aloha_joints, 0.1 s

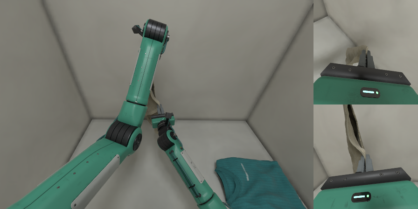R joints 20 1 -32 97 -48 -31 51, 716 -16 1199, 98 16 11, 15 -99 6, 3. L joints 69 -20 -10 70 158 103 -129, 798 36 1418, 66 15 -74, 53 -79 31, 3. Torso joints 860. Base. Head 0 38. Camera 143 -1 1664, 79 0 -62, 0 -100 0
[1.200, -0.355, -0.167, 1.224, 2.754, 1.797, -2.250, 0.03, 0.349, 0.020, -0.567, 1.699, -0.844, -0.535, 0.883, 0.03, 0.860, 0.000, 0.000, 0.000, -0.001, 0.659]

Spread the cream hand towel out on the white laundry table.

[1.138, -0.360, -0.173, 1.304, 2.715, 1.727, -2.163, 0.00, 0.390, 0.097, -0.609, 1.747, -0.694, -0.603, 0.794, 0.00, 0.860, 0.000, 0.000, 0.000, -0.001, 0.661]
